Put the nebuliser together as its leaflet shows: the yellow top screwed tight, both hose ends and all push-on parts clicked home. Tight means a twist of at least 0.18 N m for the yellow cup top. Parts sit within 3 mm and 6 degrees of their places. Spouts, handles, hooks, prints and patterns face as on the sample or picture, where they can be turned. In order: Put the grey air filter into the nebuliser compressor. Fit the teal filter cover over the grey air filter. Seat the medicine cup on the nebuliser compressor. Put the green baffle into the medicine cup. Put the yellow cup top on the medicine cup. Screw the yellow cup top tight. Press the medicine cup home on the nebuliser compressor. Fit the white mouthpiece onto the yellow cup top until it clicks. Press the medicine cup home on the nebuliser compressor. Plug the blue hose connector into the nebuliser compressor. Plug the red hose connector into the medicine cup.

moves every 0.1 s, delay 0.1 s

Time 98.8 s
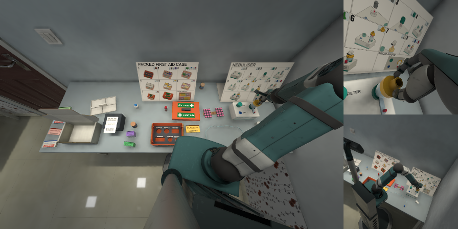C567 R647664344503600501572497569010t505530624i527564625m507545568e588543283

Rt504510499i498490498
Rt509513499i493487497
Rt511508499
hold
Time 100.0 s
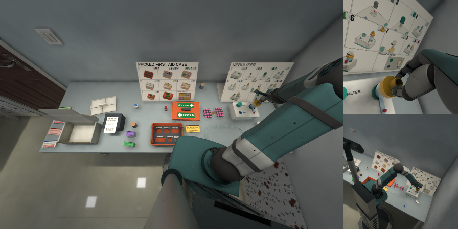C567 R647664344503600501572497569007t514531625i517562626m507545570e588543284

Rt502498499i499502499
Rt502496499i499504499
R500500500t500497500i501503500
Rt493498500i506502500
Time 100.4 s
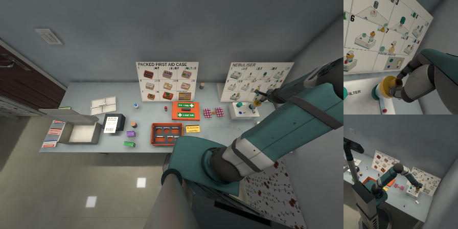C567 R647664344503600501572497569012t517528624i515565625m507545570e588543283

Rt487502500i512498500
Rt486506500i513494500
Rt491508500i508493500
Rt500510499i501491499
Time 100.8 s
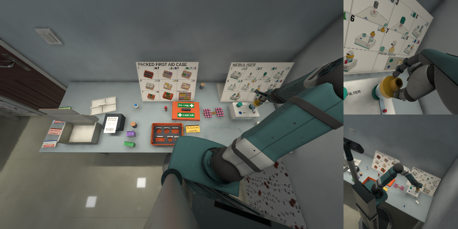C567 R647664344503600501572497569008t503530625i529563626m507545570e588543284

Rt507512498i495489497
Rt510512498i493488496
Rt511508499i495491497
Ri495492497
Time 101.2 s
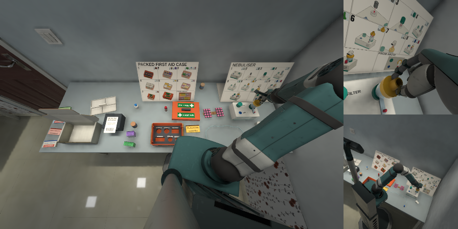C567 R647664344503600501572497569000t503536624i526557625m507545570e588543284

Rt512508498
Rt512509497i495491496
Ri495490496
Rt511511496i495490496
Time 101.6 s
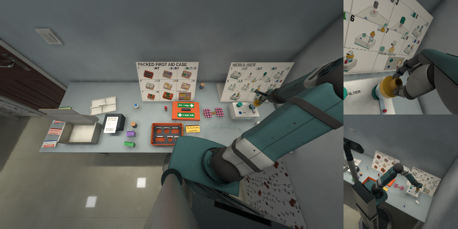C567 R647664344503600501572497569004t508533625i523560626m507545570e588543284

Rt511513496i496489496
Ri497488496
R500500500
Rt504499500i498502500
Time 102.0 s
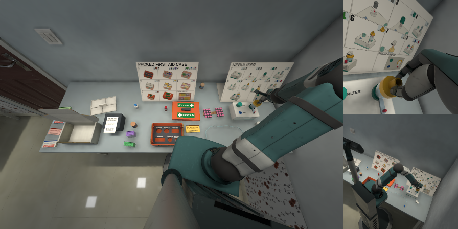C567 R647664344503600501572497569007t514531625i517562626m507545570e588543284

Rt502496500i498505500
Rt501496499
Rt496498499i504503499
Rt490501500i510499500
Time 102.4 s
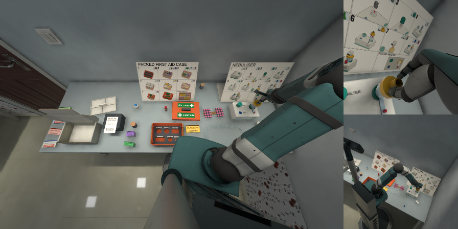C567 R647664344503600501572497569013t516528624i515566626m507545570e588543284

Rt486505500i513495500
Rt488507500i511494500
Rt496508499i504492499
Rt504511499i497490498
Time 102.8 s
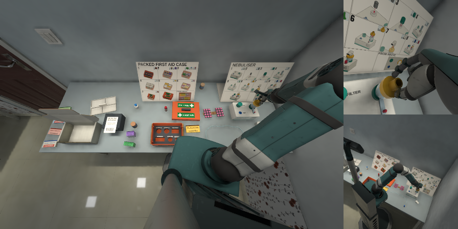C567 R647664344503600501572497569006t501532624i530561626m507545570e588543284

Rt509512498i493487496
Rt511508499i494491497
Rt511508499
Rt512508499i496492497
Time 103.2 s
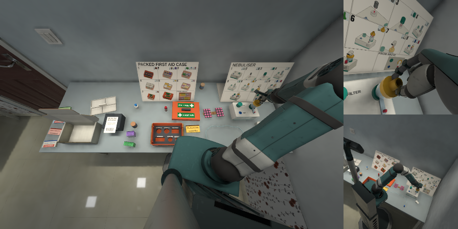C567 R647664344503600501572497569001t504535624i526557625m507545570e588543284

Rt511509498i495491497
Rt512510497i495491496
Rt512511496i495490496
Ri496489495
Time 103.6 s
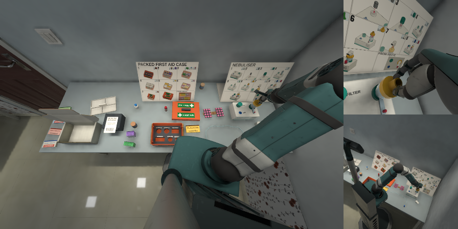C567 R647664344503600501572497569005t509532625i522560626m507545570e588543284

Rt510514495i497488495
Ri498488496
Rt504500499i498501500
Rt503497500i499504500
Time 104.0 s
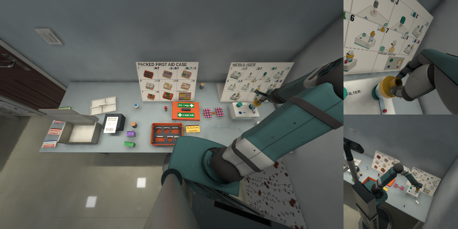C567 R647664344503600501572497569007t515531624i516562626m507545570e588543284

Rt502496500i499505500
R500500500t498497500i501503500
Rt492499500i507501500
Rt486504500i512497500
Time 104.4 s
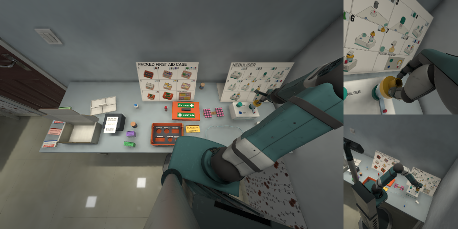C567 R647664344503600501572497569014t515527624i516567626m507545570e588543284

Rt486507500i512494500
Rt493508499i507493499
Rt502510499i500490498
Rt509512498i495488497
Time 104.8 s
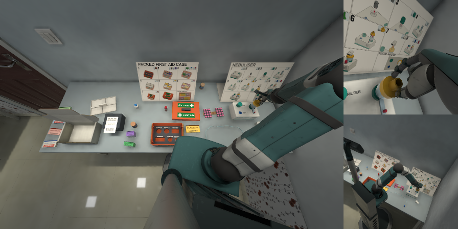C567 R647664344503600501572497569003t501534624i530560625m507545570e588543284

Rt510512498i494488497
Rt511508499i495492497
Ri495492497
Rt512508498i495492496
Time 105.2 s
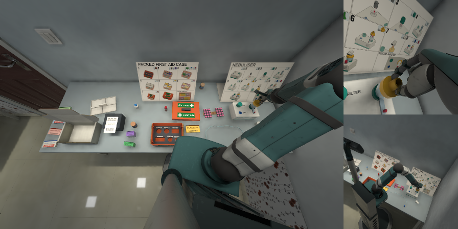C567 R647664344503600501572497569001t504535624i527557625m507545570e588543284

Rt512509497i495491496
Rt512510496i494491496
Rt511512496i494490496
Rt511513496i495489496
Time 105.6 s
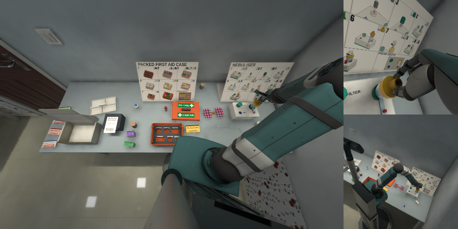C567 R647664344503600501572497569006t510532624i521560626m507545570e588543284

hold
Rt508514495
Rt503499499i499502500
Rt502496500i499505500
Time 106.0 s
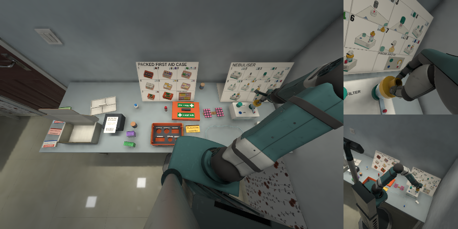C567 R647664344503600501572497569008t516531624i516562626m507545570e588543284

R500500500t500496500
Rt495498500i505503500
Rt488502500i511499500
Rt485506500i513495500
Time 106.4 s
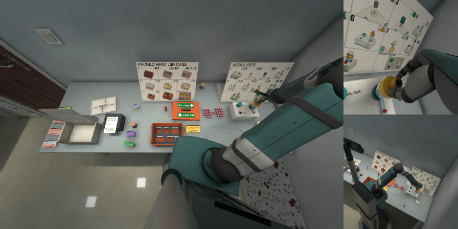C567 R647664344503600501572497569014t513527624i518566626m507545570e588543284

Rt489507500i509493500
Rt498509499i502492499
Rt506511499i496489498
Rt510513498i494487496
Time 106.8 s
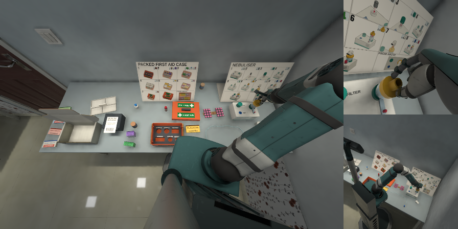C567 R647664344503600501572497569001t502535624i529558625m507545570e588543284

Rt511508499i495491497
Rt511507499
Rt512508498i495492496
Ri495491496
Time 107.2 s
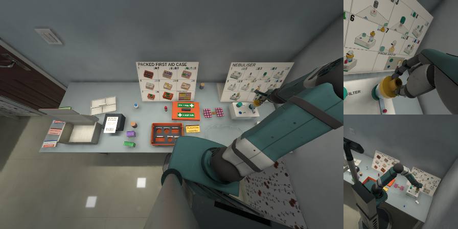C567 R647664344503600501572497569001t505535625i526557626m507545570e588543284

Rt512510497i494491496
Rt512511496
Rt512512496i495489496
hold
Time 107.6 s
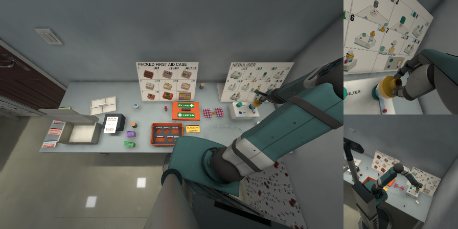C567 R647664344503600501572497569006t510532625i520561626m507545570e588543284

Rt509514496i498488496
Rt504500500i498501500
Rt503497499i498504500
Rt502496499i499505499
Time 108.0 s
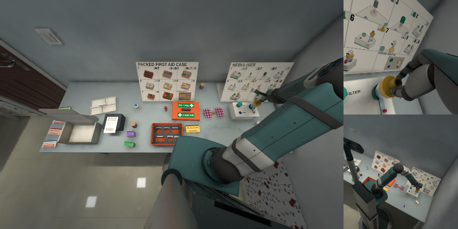C567 R647664344503600501572497569009t516530625i515563626m507545570e588543284

R500501500t498497499i503503499
Rt491500500i509501500
R500500500t486504500i513496500
Rt487507500i512494500
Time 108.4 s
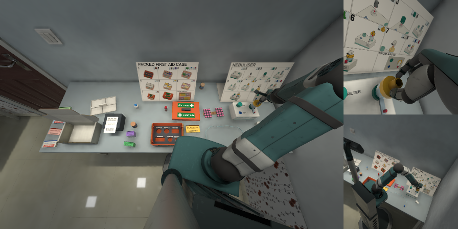C567 R647664344503600501572497569013t511527624i522566625m507545570e588543284

Rt494508500i505493500
Rt503510499i498490498
Rt509513499i494487497
Rt511509499i494490497
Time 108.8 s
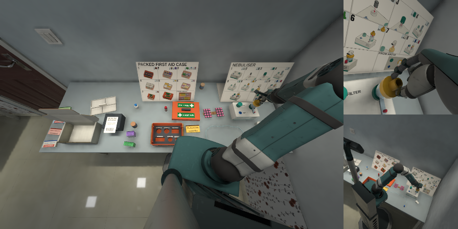C567 R647664344503600501572497569000t503535624i528557625m507545570e588543284

Rt511508499
Ri495492497
Rt511509497i495492496
Rt512510497i495491496
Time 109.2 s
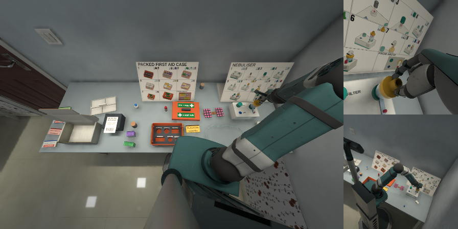C567 R647664344503600501572497569003t506534625i525558626m507545570e588543284

Rt512511496i495491496
Ri495490496
Rt510513496i496489496
hold
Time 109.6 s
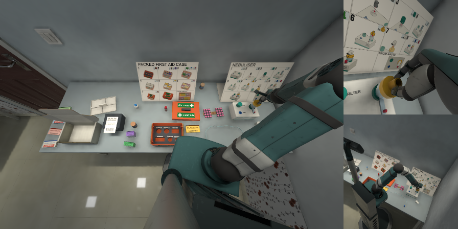C567 R647664344503600501572497569007t512531625i519561626m507545570e588543284

Rt504501499i498501500
Rt503498499i498503500
Rt502496500i498505500
Rt499497500i500504500
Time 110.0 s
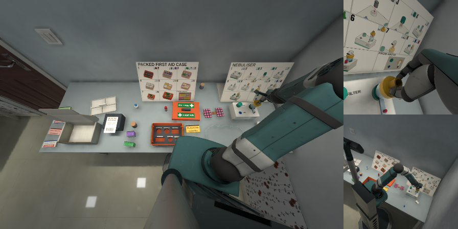C567 R647664344503600501572497569010t516529624i515564626m507545570e588543284

Rt493499500i506502500
Rt488503500i512497500
Rt486506500i513494500
Rt491508499i508493499
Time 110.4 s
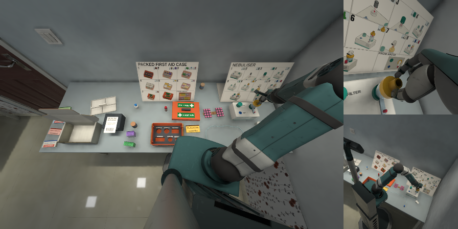C567 R647664344503600501572497569011t507528625i524565626m507545570e588543284

Rt500509499i501491498
Rt507512499i495489497
Rt510512499i494488497
Rt511508499i495492498
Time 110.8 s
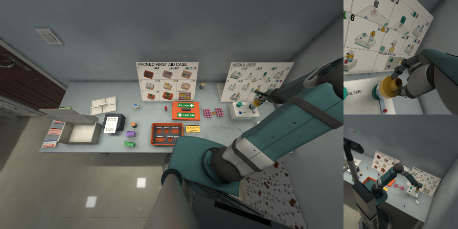C567 R647664344503600501572497569000t503536624i527557625m507545570e588543284

hold
R500501500t512508498i495492496
Rt512510497i495491496
Ri495491496
